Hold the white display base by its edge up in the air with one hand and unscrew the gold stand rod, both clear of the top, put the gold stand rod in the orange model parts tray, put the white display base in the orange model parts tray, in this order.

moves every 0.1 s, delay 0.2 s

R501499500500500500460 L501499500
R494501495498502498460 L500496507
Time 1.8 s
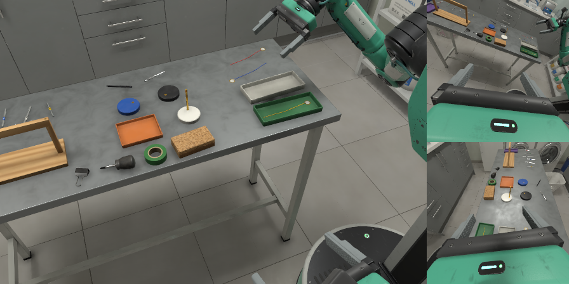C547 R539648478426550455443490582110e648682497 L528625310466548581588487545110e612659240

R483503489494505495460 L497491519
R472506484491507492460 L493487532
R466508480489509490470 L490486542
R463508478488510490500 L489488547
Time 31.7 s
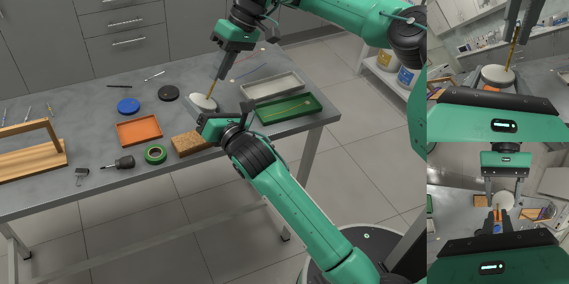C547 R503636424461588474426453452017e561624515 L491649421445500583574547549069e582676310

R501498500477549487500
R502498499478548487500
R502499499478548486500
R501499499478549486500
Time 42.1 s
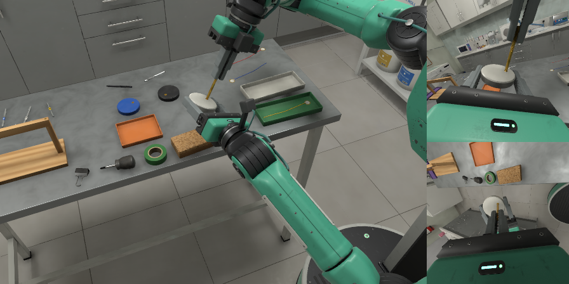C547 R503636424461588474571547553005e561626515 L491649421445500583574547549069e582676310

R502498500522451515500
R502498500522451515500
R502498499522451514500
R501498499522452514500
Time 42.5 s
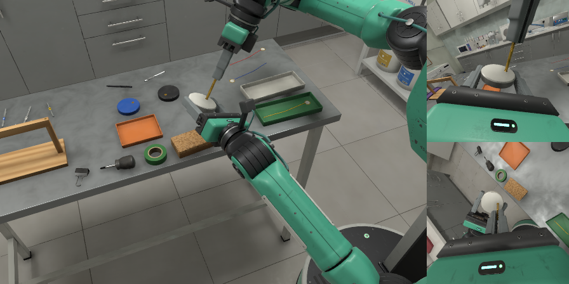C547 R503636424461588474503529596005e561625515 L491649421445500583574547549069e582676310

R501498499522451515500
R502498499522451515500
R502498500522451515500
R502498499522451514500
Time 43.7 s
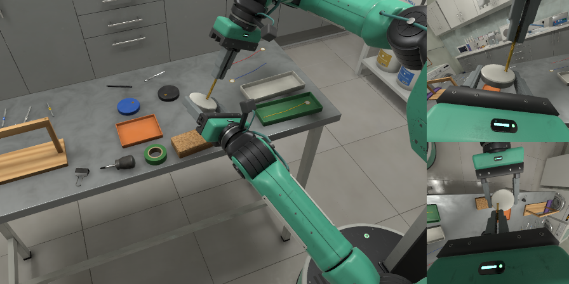C547 R503635424461588474443455432005e562623516 L491649421445500584574547549069e582676310

R502498499522451514500
R502498500522451514500
R502497500522451514500
R502497500522451514500
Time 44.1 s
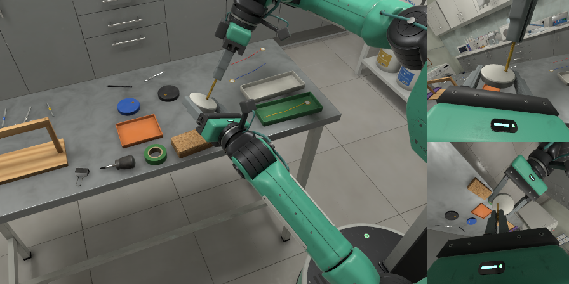C547 R503636424461588474516479404005e562623516 L491649421445500584574547549069e582676310

R502498499521455514500
R502498499513472509500
R502497500505490503500
R502497500
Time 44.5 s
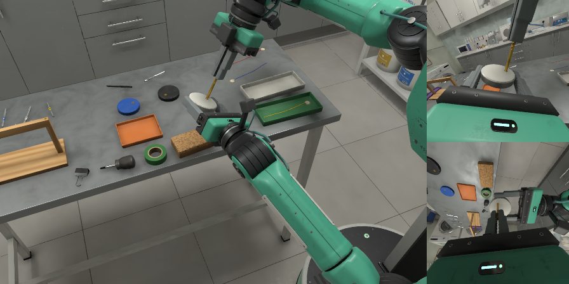C547 R503636424461588474574514434005e562623516 L491649421445500584574547549069e582676310

hold
R502498500500500500512
hold
hold
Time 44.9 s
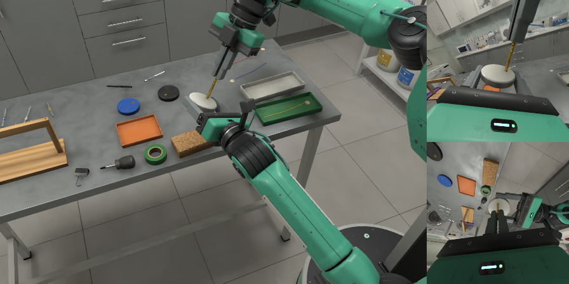C547 R503635424461588474576515437007e562623516 L491649421445500584574547549069e582676310

R502499499
R502499499498503500500
R502499499491520495500
R502499499483539489500
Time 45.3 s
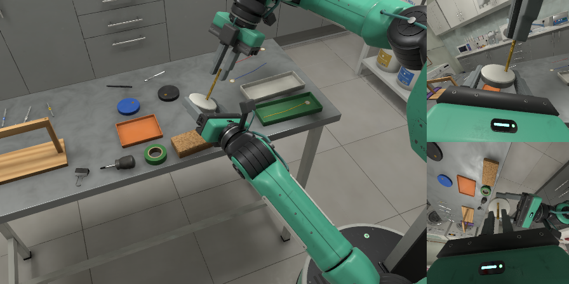C547 R503635424461588474575514436017e562622516 L491649421445500583574547549069e582676310

R501499499478547486500
R501499499477548486500e501497500
R502499500478549486500
R502498500478549486500
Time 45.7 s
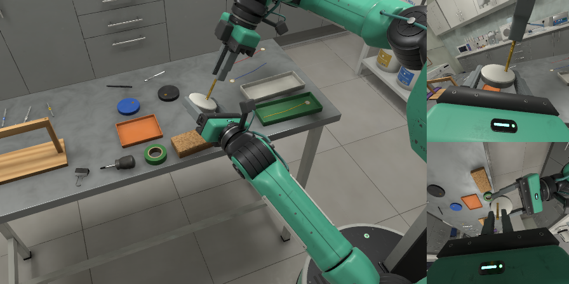C547 R503635424461588474521481404017e562622516 L491649421445500583574547549069e582676310

R501499499478549486500
R501499499478549486500
R502499499477549487500
R502498499477549487500
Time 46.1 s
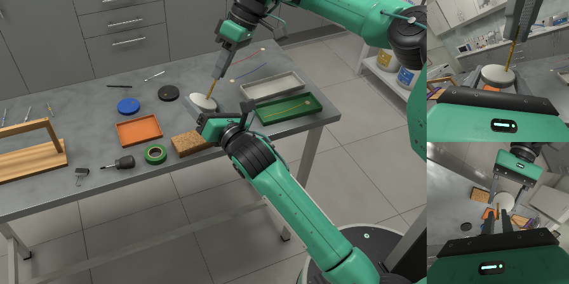C547 R503635425461589474447456428017e561623516 L491649421445500583574547549069e582676310

R502498500478548486500
R501499499478548486500
R501499499478549486500
R502498499478549486500
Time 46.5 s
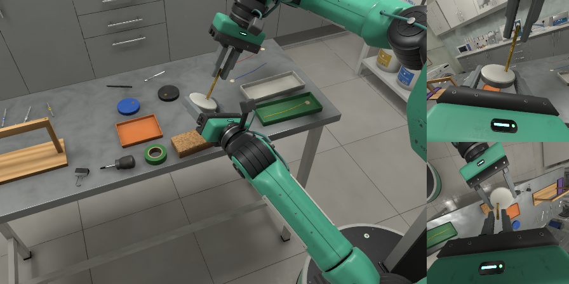C547 R503635424461588474408462509017e562623516 L491649421445500583574547549069e582676310

R502498499478549486500
R502499499478549487500
R501499500478549487500
R501499500478549486500
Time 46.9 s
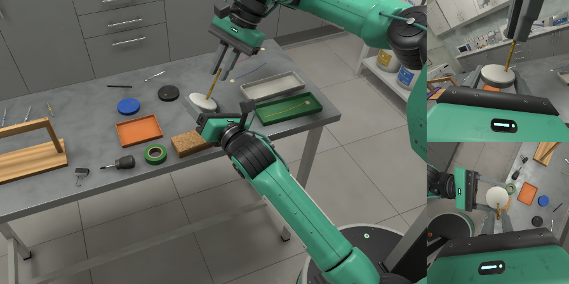C547 R503635424461588474437495578017e561624515 L491649421445500583574547549069e582676310

R502499499477549486500
R502499499478548487500
R502498500478549486500
R502499499478549486500
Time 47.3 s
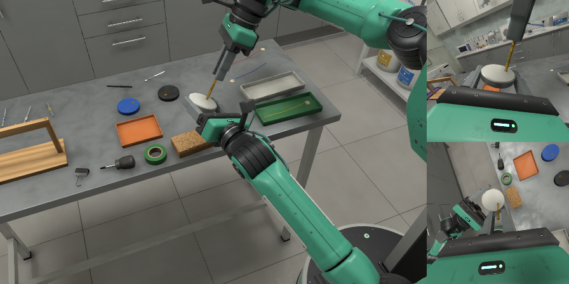C547 R503635425461588474508531595017e561625515 L491649421445500583574547549069e582676310

R501499499478549486500
R501499499478549486500
R502498499478549486500e500500501
R502498499477549486500
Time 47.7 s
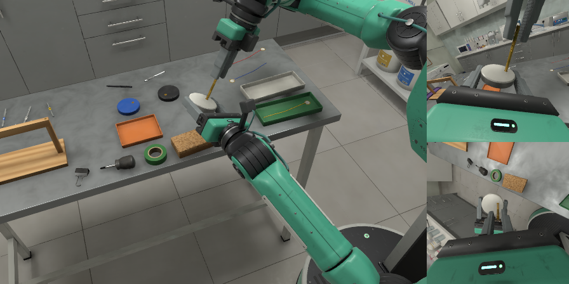C547 R503635425461588474568546557017e560626514 L491649421445500583574547549069e582676310

R502498500478548487500
R501499500480545487500
R501499499487529492500
hold
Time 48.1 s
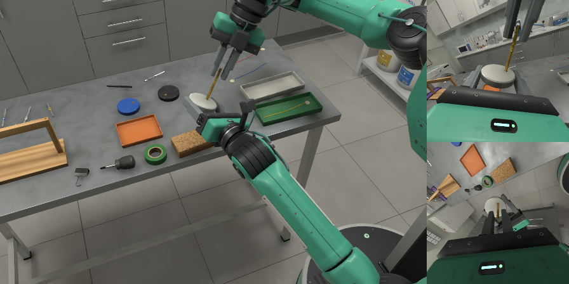C547 R503635425461588474591534477017e561626515 L491649421445500583574547549069e582676310

R502499499499501500500
R502498499500500500483
hold
hold
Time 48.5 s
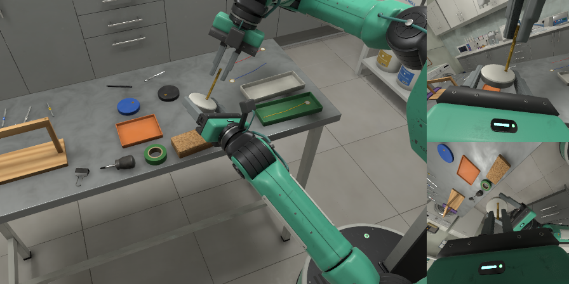C547 R503635424461588474591532473007e561626515 L491649421445500583574547549069e582676310

hold
R502499500501497501500
R502499500509480506500
R502499500518461511500
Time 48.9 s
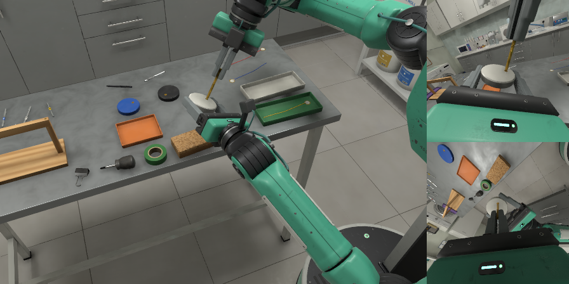C547 R503635424461588474591533475005e561626515 L491649421445500583574547549069e582676310

R501498499522452514500
R501498499522451514500
R502499500522451514500
R502499500522451515500
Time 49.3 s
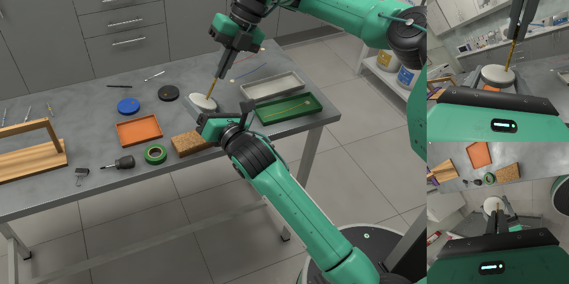C547 R503635424462589474571547553005e561625515 L491649421445500583574547549069e582676310

R502498499523451515500
R501498499523452514500
R501498499522452514500
R501498500522451515500
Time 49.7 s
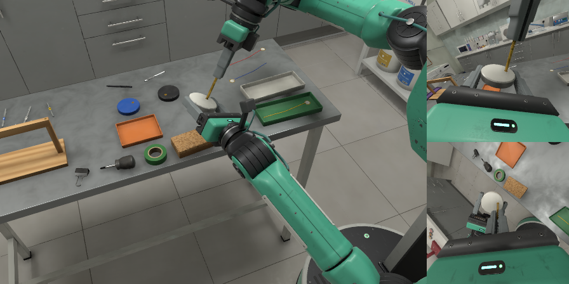C547 R503635424461589474513533594005e561625515 L491649421445500583574546549069e582676310

R502498500522451515500
R502498499522451514500
R501498499522451514500
R501498499522451514500
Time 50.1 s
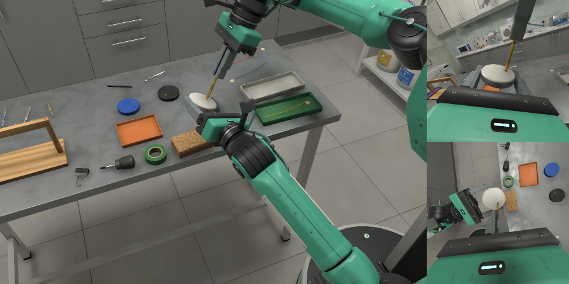C547 R503635425461589474441497581005e561624515 L491649421445500583574547549069e582676310

R502498499522451515500
R502498499522451515500
R502498499522451514500
R501498499522451514500
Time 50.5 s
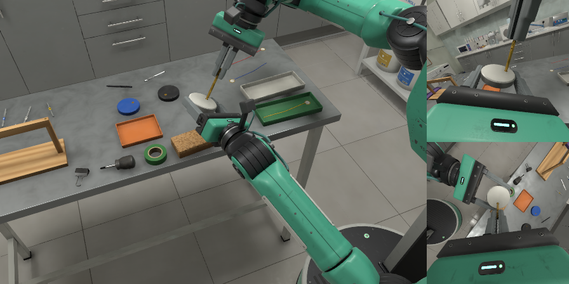C547 R503635425461588474408463514005e561623516 L491649421445500584574547549069e582676310

R501498499522451514500
R502498499522451514500
R502498499522451514500
R502498499522452514500
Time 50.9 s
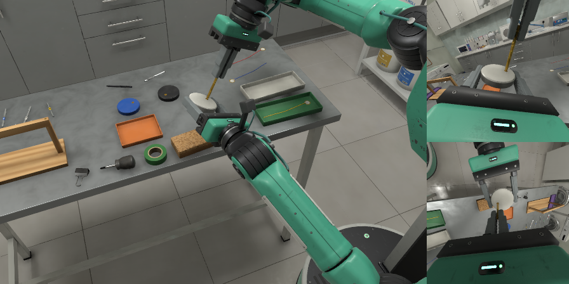C547 R503635425461588474436454439005e562623516 L491649421445500584574547549069e582676310

R502498499522451514500
R502498500522451514500
R502498500522451514500
R502498500522451514500
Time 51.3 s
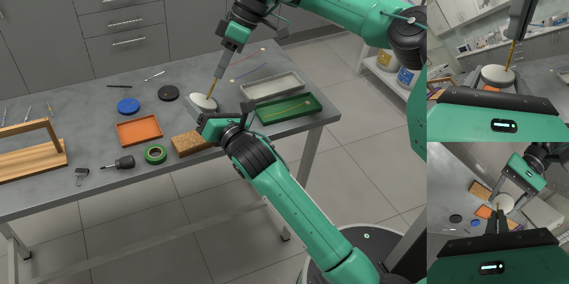C547 R503635425461588474506474404005e562623516 L491649421445500584574547549069e582676310

R502498499522451514500
R502498499521455514500
R502498499513472509500
R502497500505490503500
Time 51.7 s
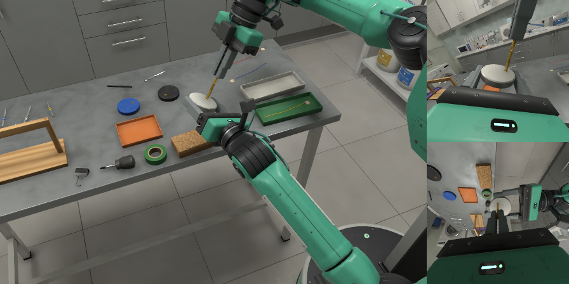C547 R503635425461588474574514434005e562622516 L491649421445500584574547549069e582676310

hold
hold
R502498500500500500512
hold
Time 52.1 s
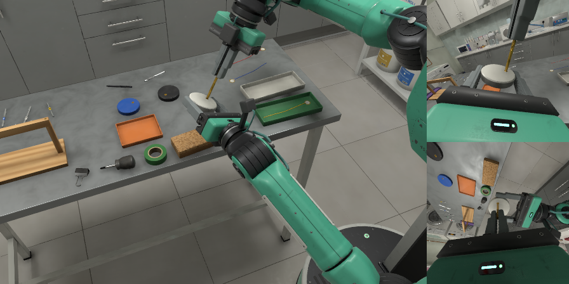C547 R503635425461588474577516438005e562622516 L491649421445500584574547549069e582676310

R502498499
hold
R502499499498503499500
R502499499491521495500
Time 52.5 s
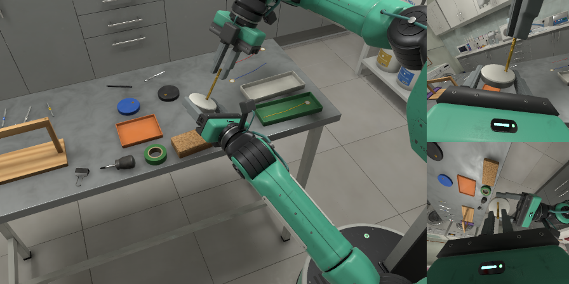C547 R503634425461588474577515438017e562622516 L491649421445500583574547549069e582676310

R502499500483539489500
R501499499478547487500
R501499499477549486500
R502499499478549486500
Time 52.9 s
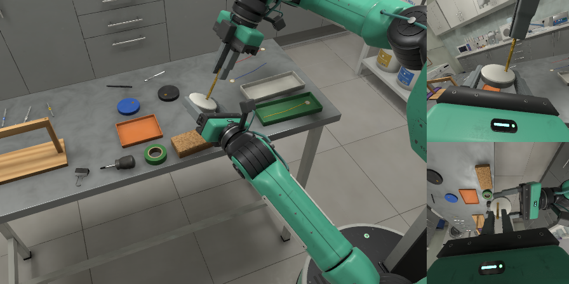C547 R503635425461588474539490408017e562623516 L491649421445500583574547549069e582676310

R501499499478549486500e500500501
R501499499477549486500
R502499500477549486500
R502498500478549486500
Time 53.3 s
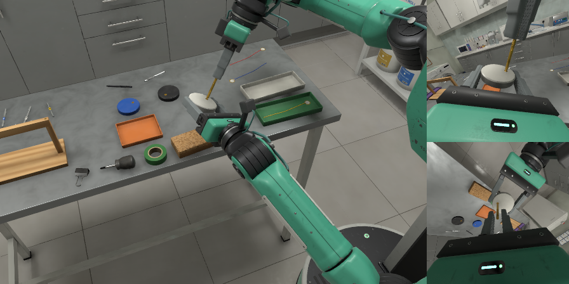C547 R503635425461588474464459416017e562622516 L491649421445500583574547549069e582676310

R502499499478549486500
R501499499478548487500
R501499499478549487500
R502498499477549486500
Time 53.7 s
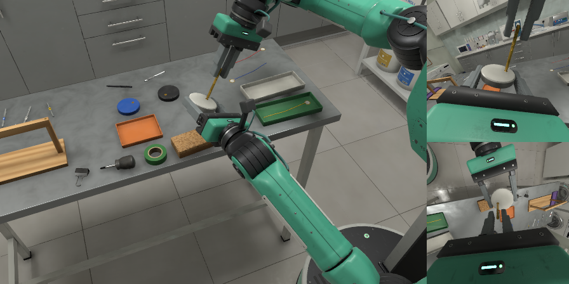C547 R503635425461588474413455479017e562623516 L491649421445500583574547549069e582676310

R502499499477549486500
R501499499478549486500
R501499499478549486500
R501499499478549486500
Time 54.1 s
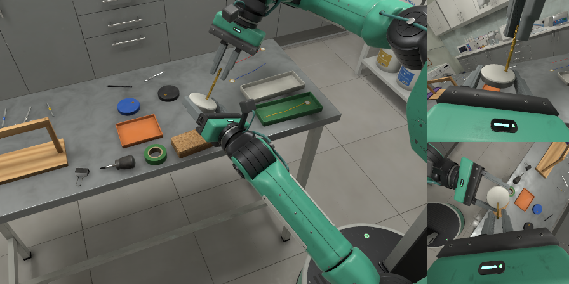C547 R503635425461588474420481557017e561624515 L491649421445500583574547549069e582676310

R502499500478549486500
R502498500478549487500
R502498499478549487500
R502499499478548486500
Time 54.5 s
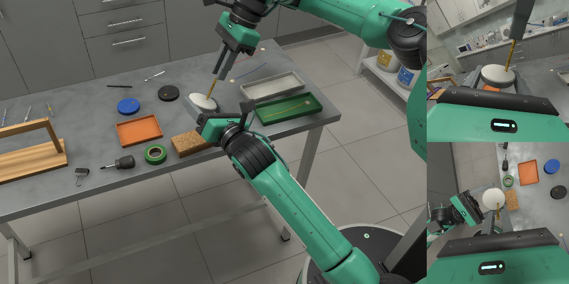C547 R503635425461588474480519596017e561624515 L491649421445500583574547549069e582676310

R501499499478549486500
R501499500478549486500
R502499499478549486500
R502499499478549486500e501500502
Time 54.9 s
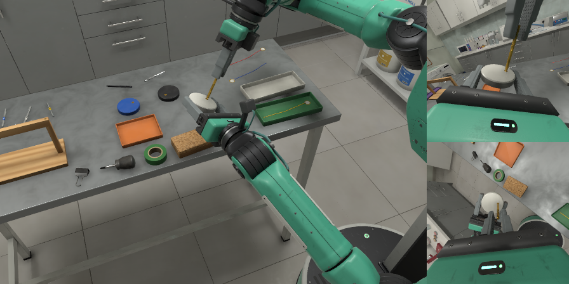C547 R503635425461588474553544572017e561626515 L491649421445500583574547549069e582676310

R501499499478549487500
R501498499478549487500
R502499499479545487500
R502499499487528492500
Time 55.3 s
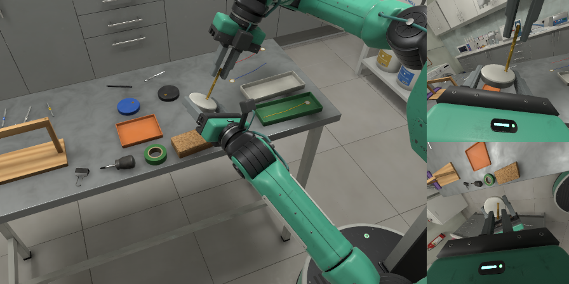C547 R503635425460588475591541500017e560626515 L491649421445500583574547549069e582676310

R502499500495510497500
hold
R501498499500500500483
R501498499
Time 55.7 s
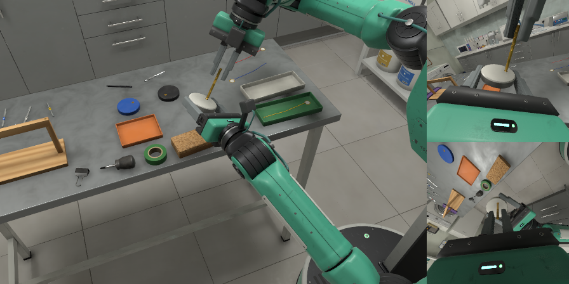C547 R503635425461588474591532473017e561626515 L491649421445500583574547549069e582676310

hold
hold
R502499500502496501500
R502499499509479506500
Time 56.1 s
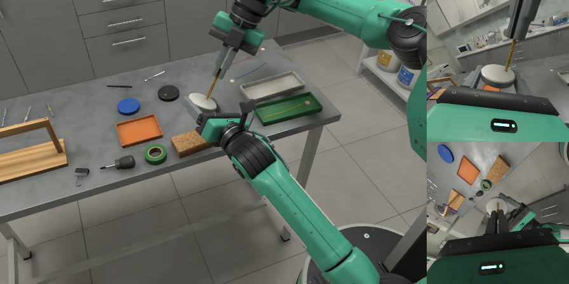C547 R503635425461588474591532473005e561626515 L491649421445500583574547549069e582676310

R502499499518461511500
R502498499522453514500
R501498499522452514500
R501498500522452514500
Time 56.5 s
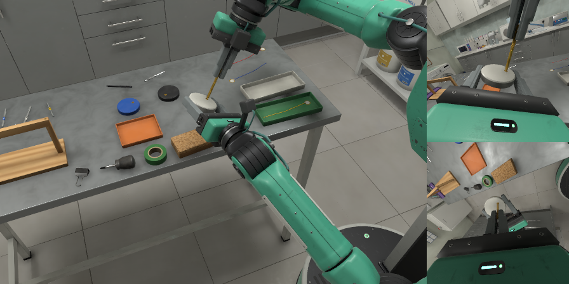C547 R503635425461588474585545526005e561625515 L491649421445500583574547549069e582676310

R502499500522451515500
R502499500522451515500
R502498499522451514500
R501498499523451514500
